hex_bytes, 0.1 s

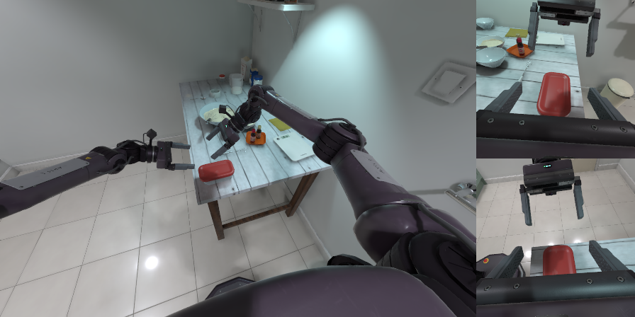R -108 450 486, -74 63 -23, -29 1 96, 110. L -202 478 457, 86 41 31, 34 0 -94, 110. Camera 667, 0 73 68, 100 0 0

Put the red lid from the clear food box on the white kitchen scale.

8078108168037D07EF0007F58038097E4811811000
